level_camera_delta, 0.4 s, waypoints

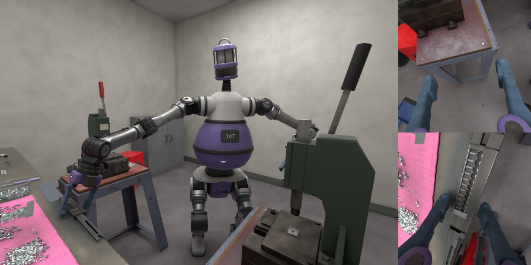R -406 348 542, -24 92 -31, 57 39 72, 50. L 450 302 795, -45 70 -55, -79 -2 62, 100. Camera 1107, 0 16 99, 100 -1 0

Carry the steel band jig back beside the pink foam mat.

R501485501495500504500 L500500500
